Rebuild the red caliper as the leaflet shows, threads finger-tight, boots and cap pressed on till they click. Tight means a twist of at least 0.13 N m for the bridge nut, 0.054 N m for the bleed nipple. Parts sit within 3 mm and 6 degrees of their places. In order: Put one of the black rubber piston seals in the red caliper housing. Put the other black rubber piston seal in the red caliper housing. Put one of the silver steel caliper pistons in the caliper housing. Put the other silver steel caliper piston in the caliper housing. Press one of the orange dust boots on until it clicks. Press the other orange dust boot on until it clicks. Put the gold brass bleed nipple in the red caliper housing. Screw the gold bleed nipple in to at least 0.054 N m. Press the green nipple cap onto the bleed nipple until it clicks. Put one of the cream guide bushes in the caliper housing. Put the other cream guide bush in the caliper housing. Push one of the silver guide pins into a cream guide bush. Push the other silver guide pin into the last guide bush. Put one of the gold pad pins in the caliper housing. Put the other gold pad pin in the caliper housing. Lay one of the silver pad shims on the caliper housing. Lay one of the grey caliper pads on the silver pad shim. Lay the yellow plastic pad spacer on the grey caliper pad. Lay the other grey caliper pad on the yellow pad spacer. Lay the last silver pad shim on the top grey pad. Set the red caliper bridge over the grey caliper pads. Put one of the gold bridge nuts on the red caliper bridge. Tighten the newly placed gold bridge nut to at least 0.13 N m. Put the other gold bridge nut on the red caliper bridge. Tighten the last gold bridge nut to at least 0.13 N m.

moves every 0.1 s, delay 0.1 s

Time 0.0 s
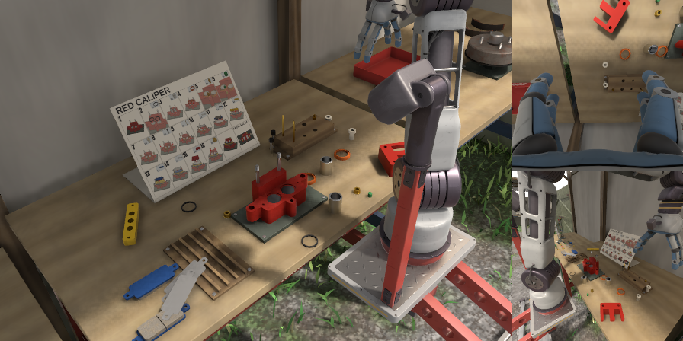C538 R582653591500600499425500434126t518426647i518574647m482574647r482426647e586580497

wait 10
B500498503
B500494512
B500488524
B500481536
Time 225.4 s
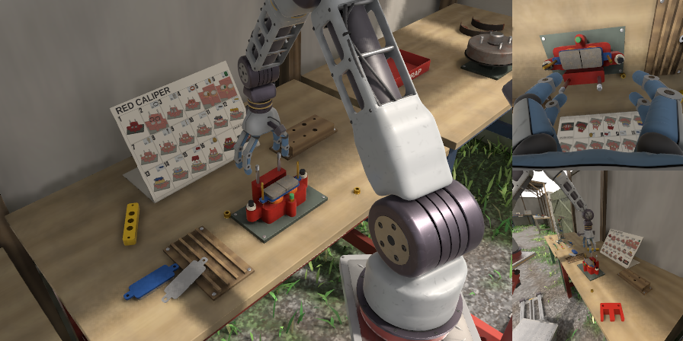C538 R490686505500600500419500441099t518442647i518558647m482558647r482442647e522555448

R437506492500510500500t500507500i500488500m500488500r500511500
R438512491500510501500t500505500i500488500m500489500r500512500
R439516491500510501500t500504500i500488500m500488500r500512500
R440520492500510501500t500506500i500488500m500488500r500512500
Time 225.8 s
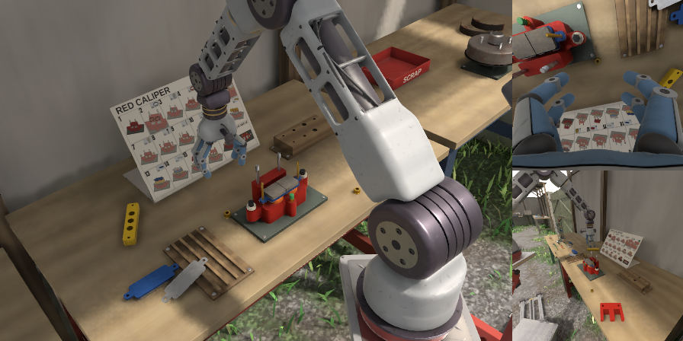C538 R464689503500600500411500454076t518451647i518544647m482545647r482455647e508562447

R441524492500509501500t500507500i500488500m500488500r500512500
R443527492500509501500t500508500i500495500m500495500r500505500
R443528492500509501500t500509500i500495500m500495500r500505500
R443529493500509500500t500510500m500496500r500504500
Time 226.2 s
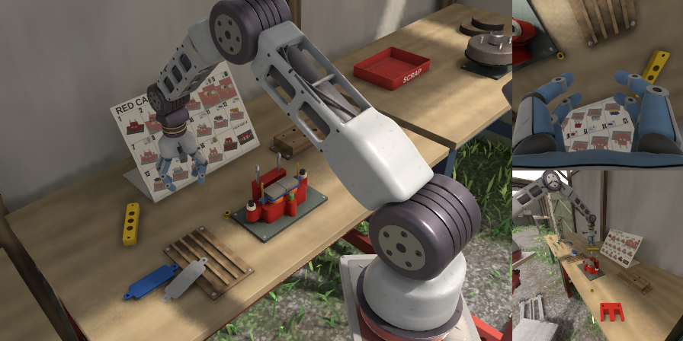C538 R438700500500600500406500467057t518460647i518533647m482534647r482466647e492576448

R444529493500510500500t500501500r500503500
R444530492500510501500t500506499i500488498m500488498r500512498
R447529493500509501500t500502500i500499500m500499500r500501500
R451528494500507501500i500497499m500497499r500503499
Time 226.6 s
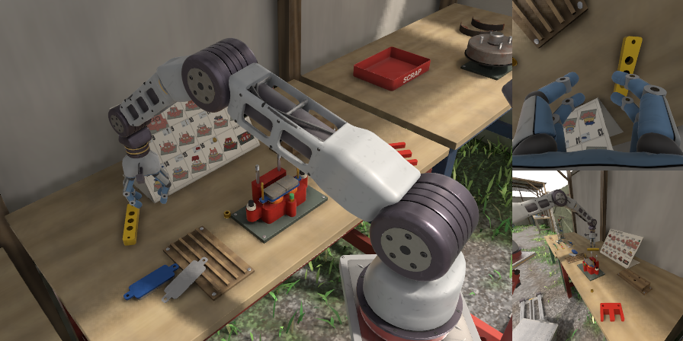C538 R417711498501600499402501479048t518465647i518529646m482529647r482471646e478598447

R463525495501506501500t500502500i500505501m500505501r500496501
R479522497
R492516499
R498508501500500501500m500501500
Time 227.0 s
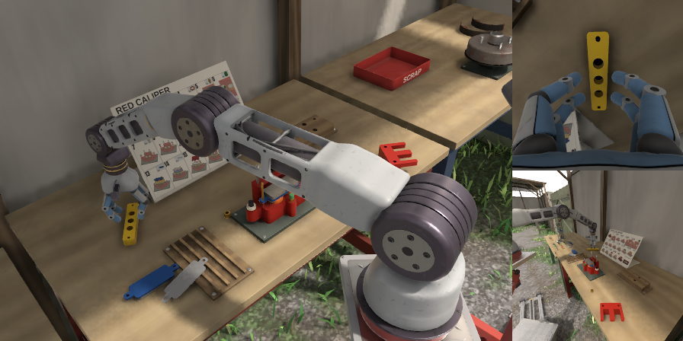C538 R400723496501600500401501488044t518469646i518529647m482529647r482471647e470620445

Rr500499500
hold
hold
hold
hold
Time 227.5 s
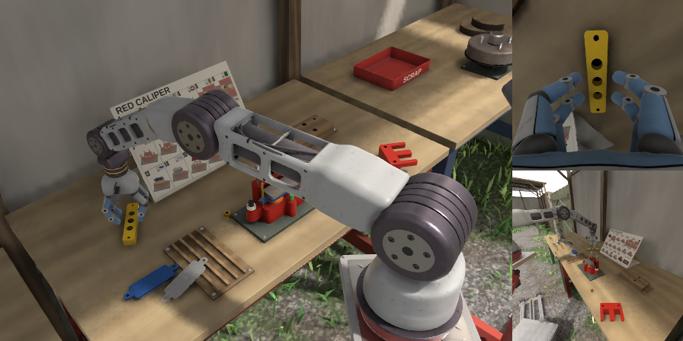C538 R400724497500600500401500488044t518470646i518530647m482530647r482470647e470622445

R500499501
hold
hold
hold
R501506498
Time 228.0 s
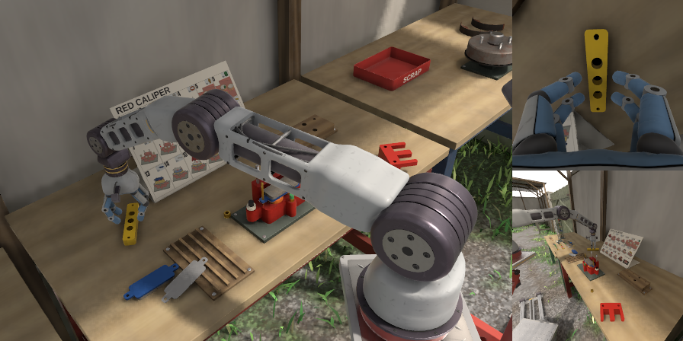C538 R400724497500600500401500488044t518470646i518530647m482530647r482470647e470622446

R501512496
R500514497
R500511499
R500507500
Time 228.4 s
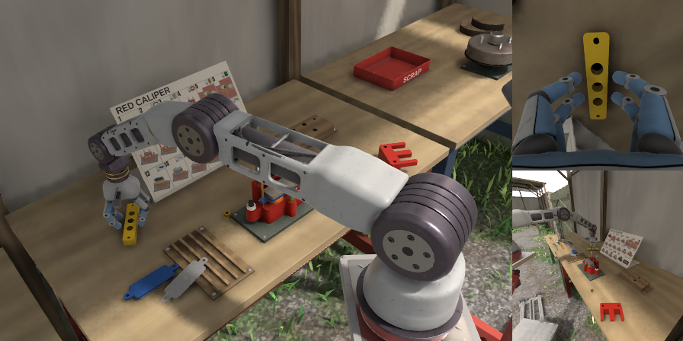C538 R400728496500600500401500488044t518470646i518530647m482530647r482470647e469624445

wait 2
Rt500501500i500498500m500498500r500502500
Rt500505500i500494500m500495500r500506500
Rt500508500i500491500m500491500r500509500
Rt500511500i500493500m500493500r500507500
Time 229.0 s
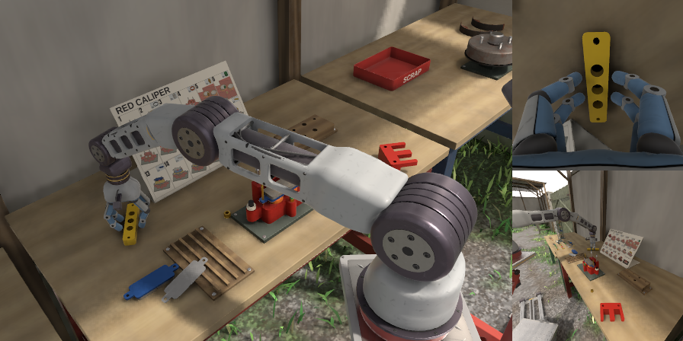C538 R400729496500600500401500488041t518471646i518528647m482528647r482472647e469626445

Rt500505500i500495500m500495500r500505500
Rt500501500i500499500m500499500r500501500
Rt500507497i500486495m500486495r500513495
Rt500516493i500474489m500474489r500525489
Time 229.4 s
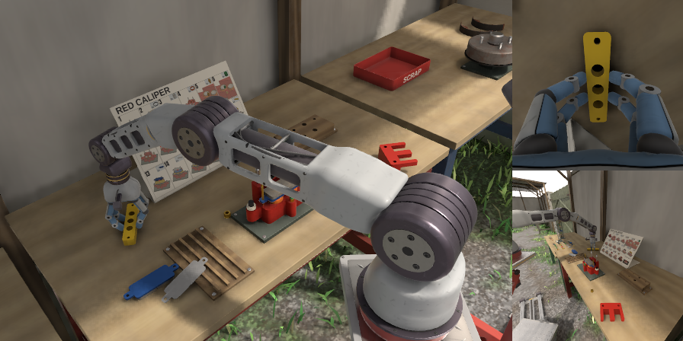C538 R400729496500600500401500488029t518478647i518523647m482523647r482477647e469626445

Rt500523490i500466484m500467484r500533484
Ri500468485m500468485
Rt500521491
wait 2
R502490500500501500500
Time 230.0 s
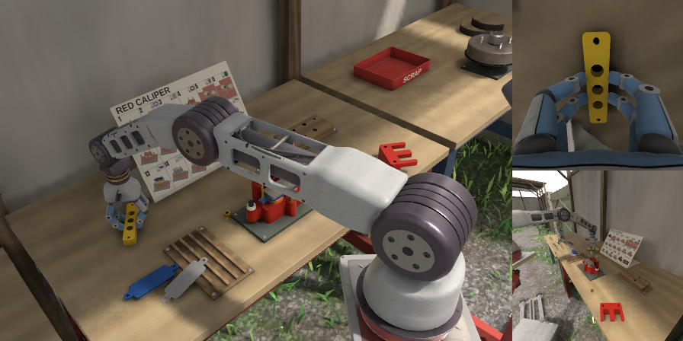C538 R400729496500600500401500488026t518479646i518521646m482521646r482479646e469626445

R505480501500502500500
R519473503500505500500
R534472505500509500500
R546468507500512500500
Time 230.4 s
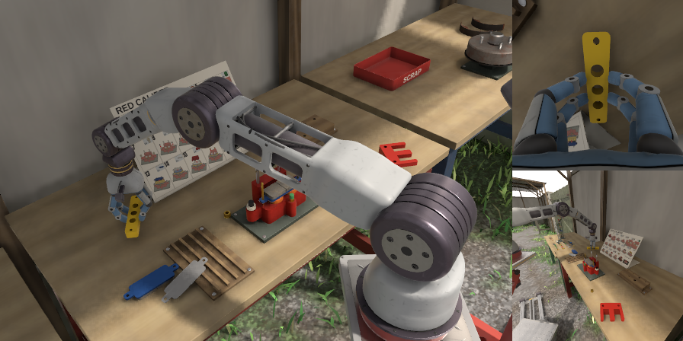C538 R406721496500600500400500493026t518479646i518521646m482521646r482479646e471616446

R551469507500513499500
R553469507500514499500
R553469507499514500500
R553469508499514500500
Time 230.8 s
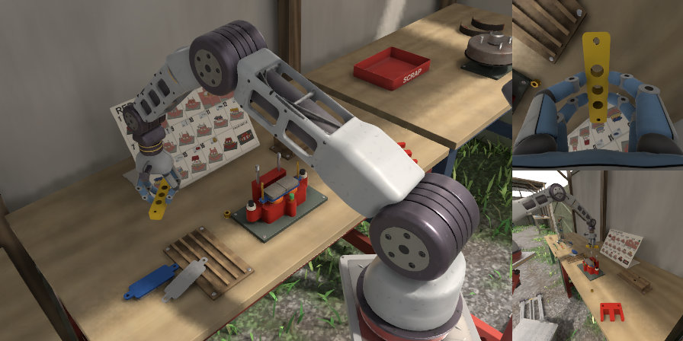C538 R428708499500600501401499513026t518479646i518521646m482521646r482479646e482590447

R552469508500514499500
R553471507500514499500
R554473508500515499500
R556476508499515499500
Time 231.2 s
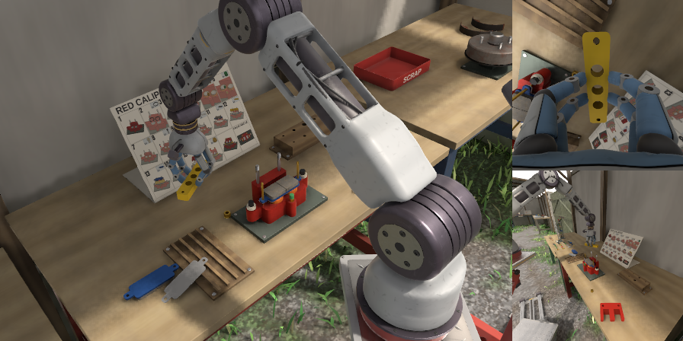C538 R451695501499600500406499534026t518479646i518521646m482521646r482479646e496571447

R556479508499515500500
R558484509500515500500
R560489509500516499500
R560494509500516499500
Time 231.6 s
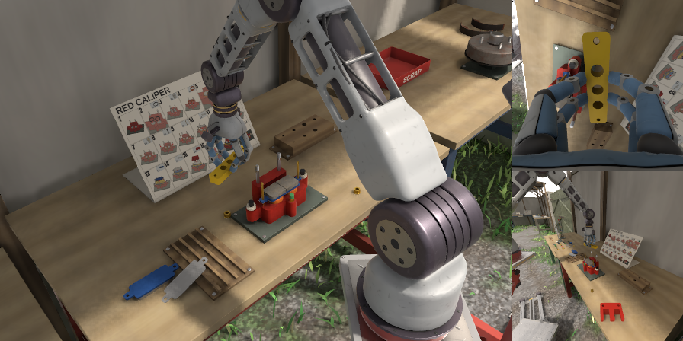C538 R476687504499600500416499555025t518479646i518521646m482521646r482479646e512559447

R559498508500516499500
R554505507500514499500
R545511506500512500500
R527516504500507500500
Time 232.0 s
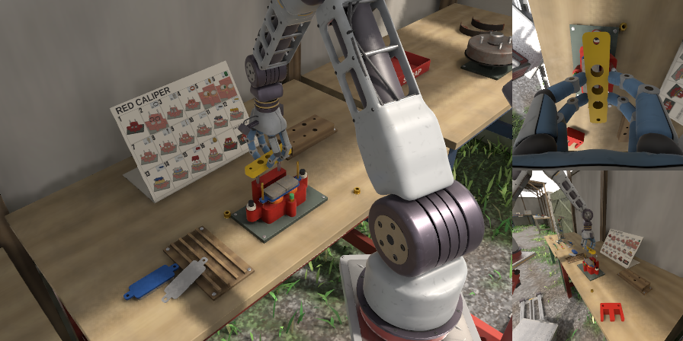C538 R500687506500600500430500572025t518479646i518521646m482521646r482479646e525553448

R511516502500503499500
R502511501
hold
R500500500
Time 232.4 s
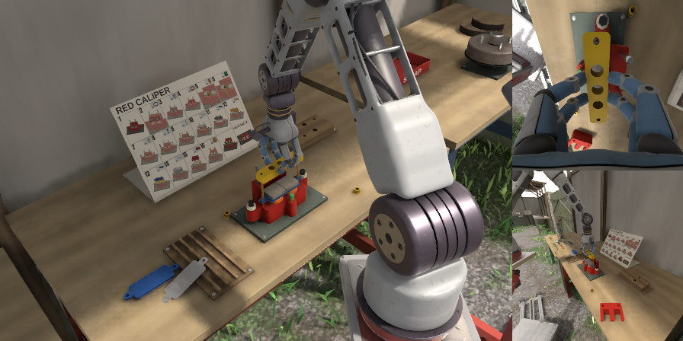C538 R505693507500600500434500575025t518479646i518521646m482521646r482479646e527556451

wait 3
R500503500
R500506500
R500506500
R500505500
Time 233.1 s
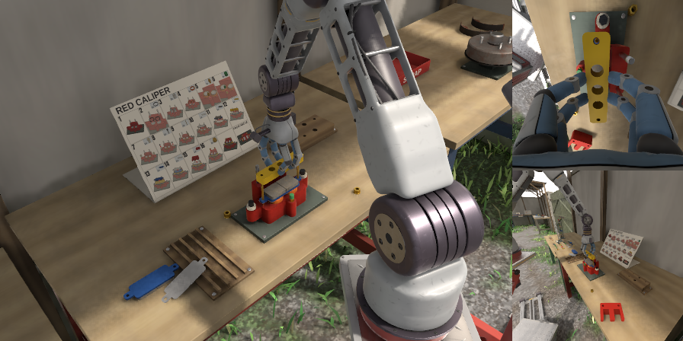C538 R505694506500600500434500575025t518479646i518521646m482521646r482479646e527557452

R500505500
R500505500
hold
hold
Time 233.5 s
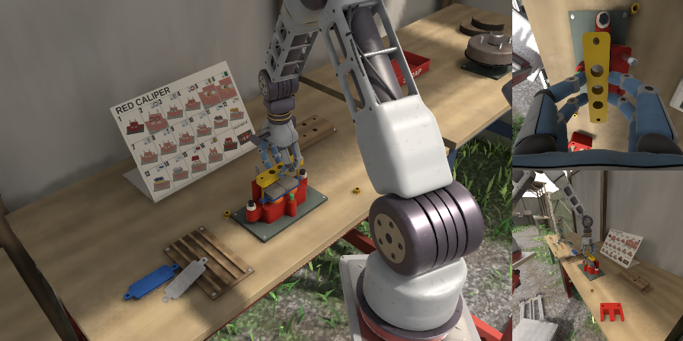C538 R505696506500600500434500575025t518479646i518521646m482521646r482479646e526558453

hold
R500507500
R500514500
R500518500
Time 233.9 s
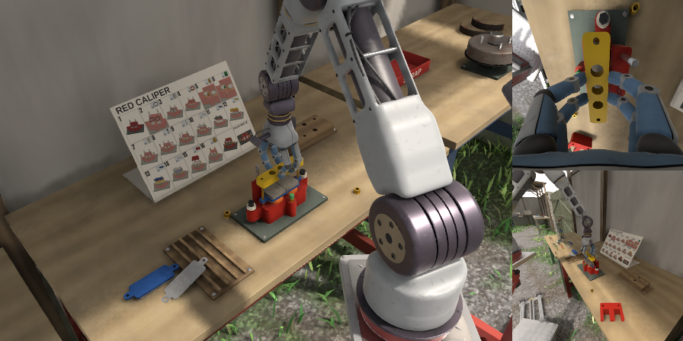C538 R505697506500600500434500575025t518479646i518521646m482521646r482479646e526558454

R500518500500500501500
R500516500
R500511500
R500506500
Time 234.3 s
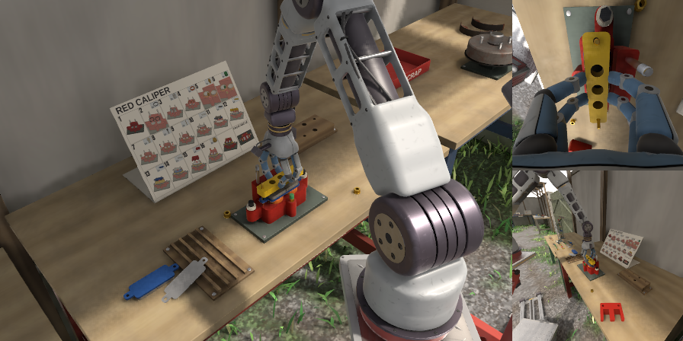C538 R505705506499600500434500575025t518479646i518521646m482521646r482479646e525563458

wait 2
Rt500522491m500469486r500531486
Rt500517494i500475490m500476491r500524491
Rt500506499i500491498m500491498r500509498
Rt500499500i500500501m500500501r500500501
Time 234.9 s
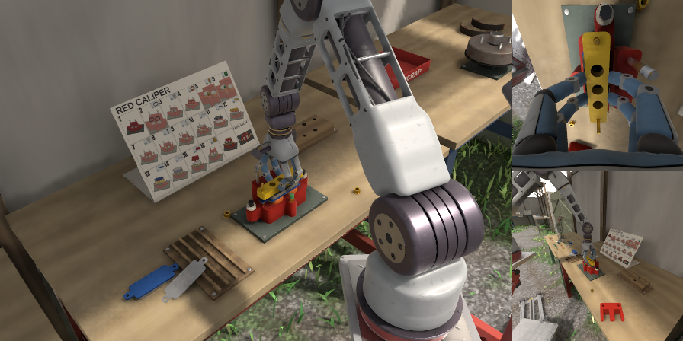C538 R505707506499600500434500575026t518479646i518521646m482521646r482479646e524564459

Ri500501500m500501500r500499500
Rt500499499
Ri500500499m500500499r500500499
Rt500498499i500502499m500502499r500498499
Rt500497500i500503499m500503499r500497499
hold
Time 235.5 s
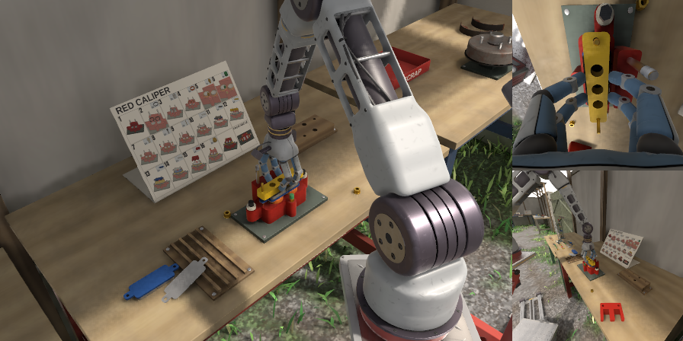C538 R505707506499600500434500575031t518476646i518524646m482523646r482476646e524564459

Ri500503500m500502500r500498500
R500499500i500502501m500502501
R500491500t500499501r500499501
R500481500
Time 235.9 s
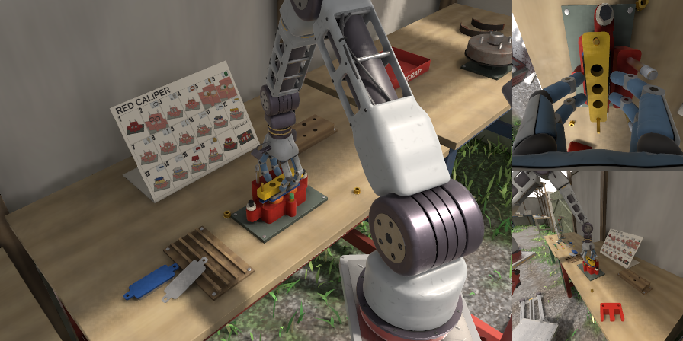C538 R505706506499600500434500575037t518474646i518527646m482527646r482474646e525564459

R500472500
R498468498500499500500t500498500i500502500m500502500r500498500
R487468489500493500500t500494500i500505500m500505500r500494500
R474471479499485499500t500491500i500509500m500509500r500491500
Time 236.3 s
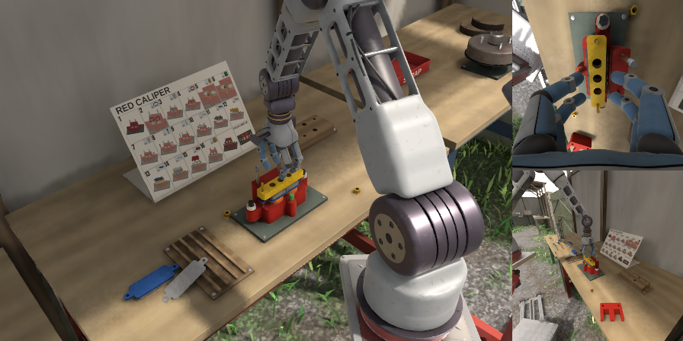C538 R504694506499600500433499574040t518472647i518528647m482528647r482472647e527557453

R463483469500479499500t500489500i500511500m500511500r500489500
R457495464500476500500t500489500i500512500m500512500r500488500
R454503462500475500500t500489500i500512500m500512500r500488500
R454507462500474500500t500489500i500512500m500512500r500488500
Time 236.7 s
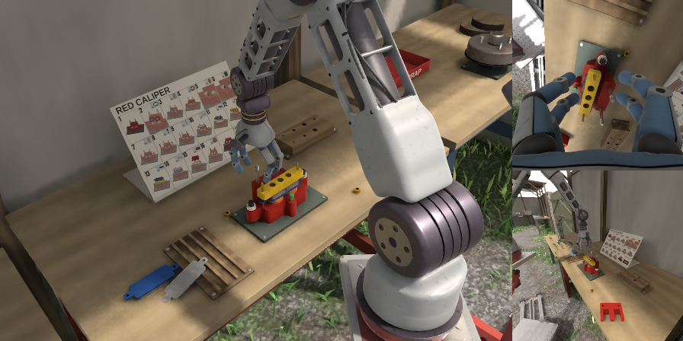C538 R488688493500600500413500549065t518459647i518540647m482540647r482460647e520552443

R455512462499474500500t500489500i500512500m500512500r500488500
R456515463499475500500t500489500i500512500m500512500r500488500
R456518464500476501500t500489500i500512500m500512500r500488500
R457522465500476501500t500489500i500512500m500512500r500488500
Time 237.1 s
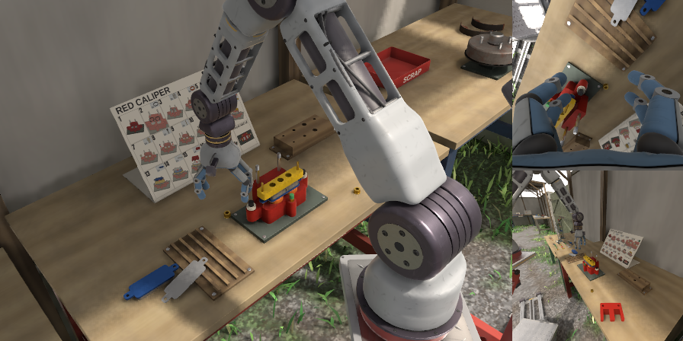C538 R468693477501600500401501513093t518445647i518554647m482554647r482446647e507554437

R458525466500477500500t500489500i500511500m500512500r500488500
R458526466500477500500t500491500i500509500
R459526465499477501500
R459526466499477501500
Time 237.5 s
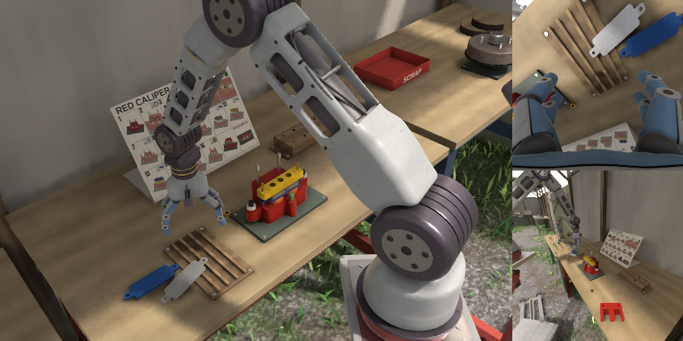C538 R449704463501600500402501478119t518432647i518568647m482568647r482432647e492562432

R459527466500477501500
R460527467500477501500
R464526470500480500500
R470525475500483500500
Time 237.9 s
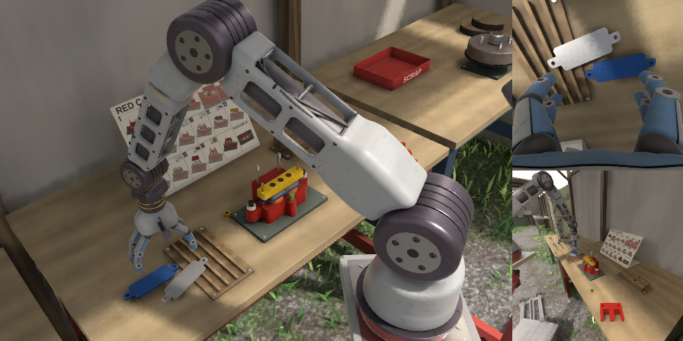C538 R431716450500600500416500446122t518431647i518569647m482568647r482432647e478572425

R481522484500489501500
R492518493
R498510498500499500500
hold
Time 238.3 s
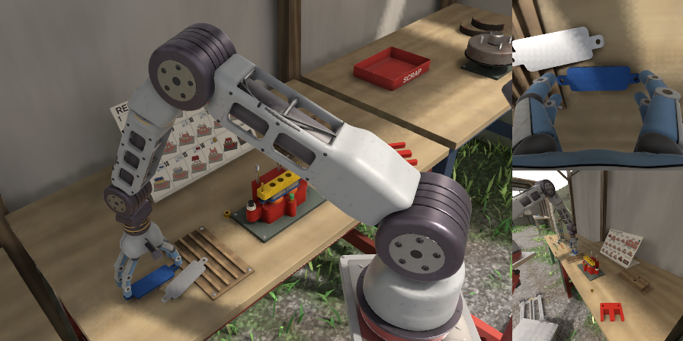C538 R424724444500600500423500436122t518431647i518569647m482568647r482432647e470581422

hold
hold
R501506499
R502512498
R501514498
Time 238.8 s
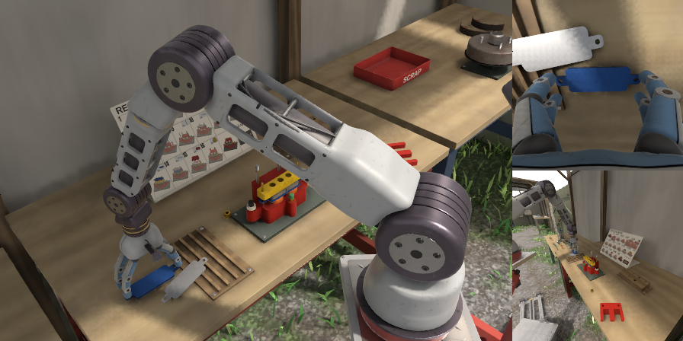C538 R424725444500600500424500435122t518431647i518569647m482568647r482432647e470583422

R500511499500500501500
R500506500
R501502500
hold
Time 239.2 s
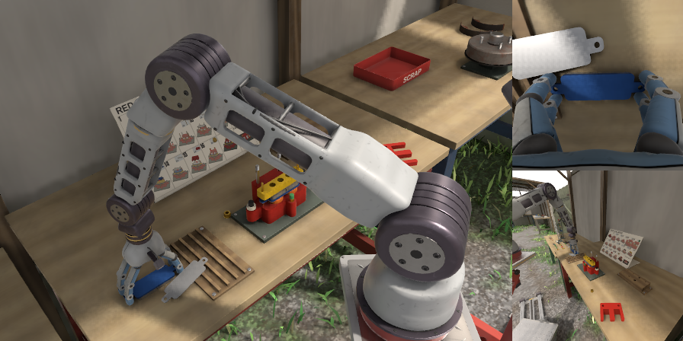C538 R424730443500600500424500435122t518431647i518569647m482568647r482432647e468586423

Rt500502500m500499500r500501500
Rt500505500i500496500m500496500r500505500
Rt500508500i500492500m500492500r500508500
Rt500510500i500490500m500490500r500510500
Rt500509499i500490499m500489499r500510499
Rt500506500i500490500m500501500r500510500
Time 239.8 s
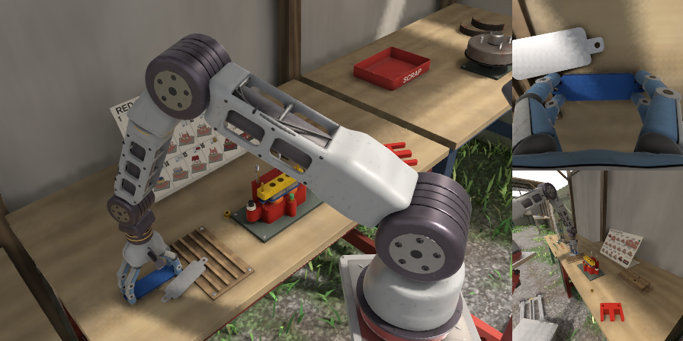C538 R424730443500600500424500435106t518439647i518562647m482561647r482439647e468586423

Rt500500501i500493501m500492501r500508501
Rt500507503i500483503m500481503r500517503
Rt500513502i500473502m500470501r500525501
Rt500514502i500475502m500474501r500527501
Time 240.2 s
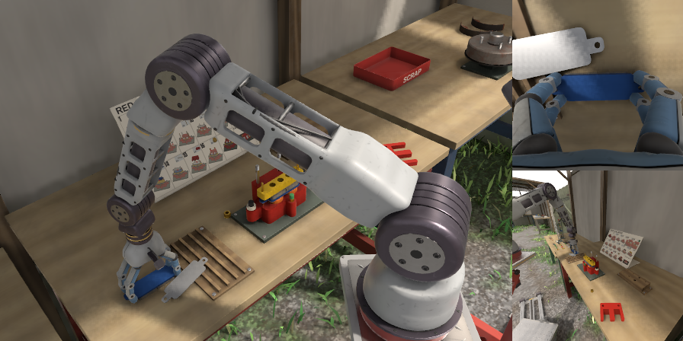C538 R424730443500600500424500435102t518440648i518559647m482559647r482441647e468586423

Ri500477501
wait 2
R501491500
R504481503
R514474512
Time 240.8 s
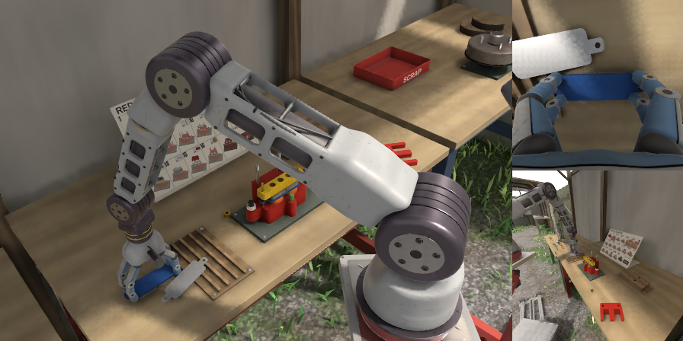C538 R424728443500600500424500435101t518440648i518558647m482558647r482441647e469585422

R525471522
R534469530
R539469533
R540470534
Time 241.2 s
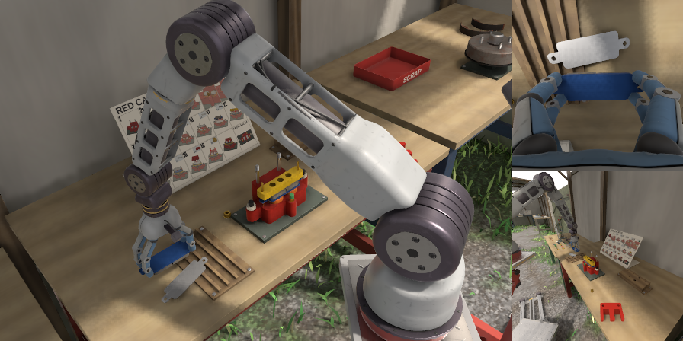C538 R434717451499600500424500435101t518440648i518558647m482558647r482441647e478574426

R540470534
R540471534500499499500
R541471534
R541472535
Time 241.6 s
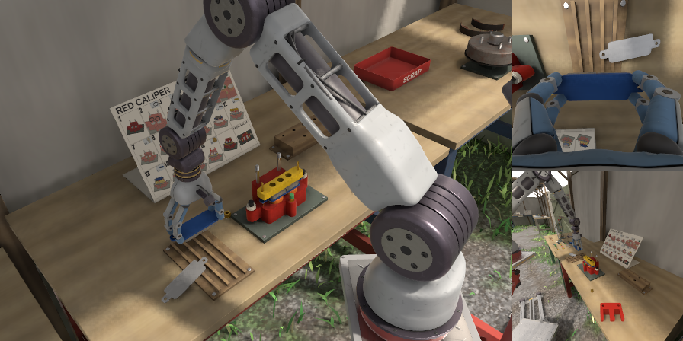C538 R454703467499600500424499435101t518440648i518558647m482558647r482441647e493562433

R542474535
R542477536
R543480536
R544484538
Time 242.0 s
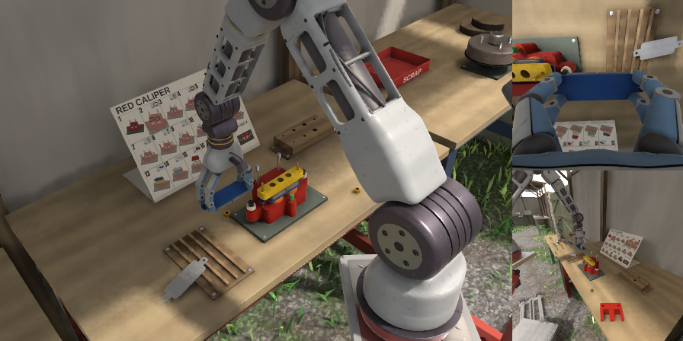C538 R473693481499600500424499435101t518440648i518558647m482558647r482441647e508554438

R545489538
R545494539
R545498537
R540505534
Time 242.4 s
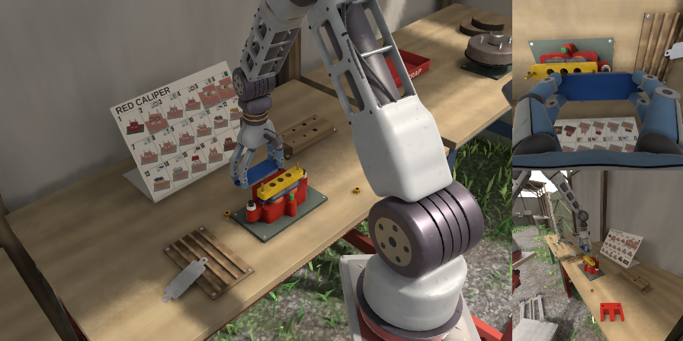C538 R493689497499600499424499435101t518440648i518558647m482558647r482441647e520552444

R533510528501499499500
R520516517
R508516507
R501510501500500500500
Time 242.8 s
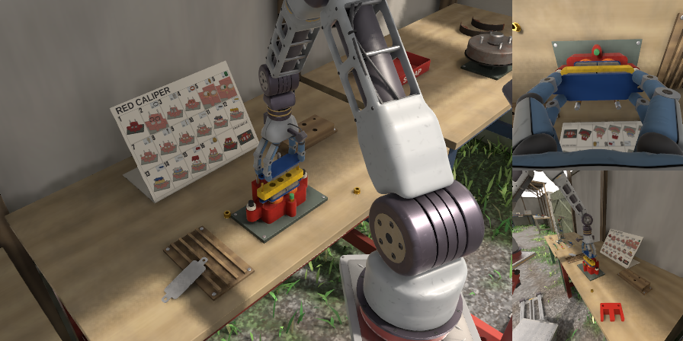C538 R506694507500600500425500434101t518440648i518558647m482558647r482441647e527556452

R500502500
hold
hold
R500502499
R499504499500501500500
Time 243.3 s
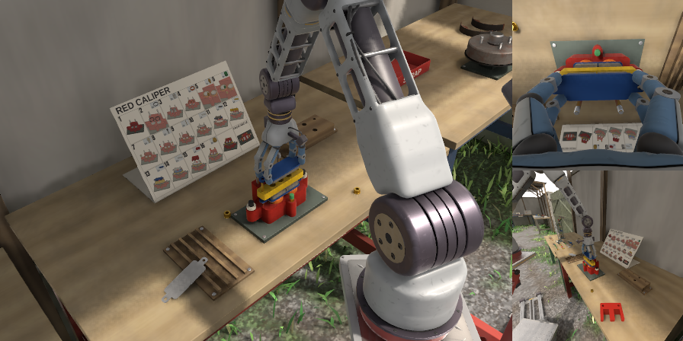C538 R506696507500600500425500434101t518440648i518558647m482558647r482441647e527558453

R499505499
R499504500
R500504500r500529501
R500504500
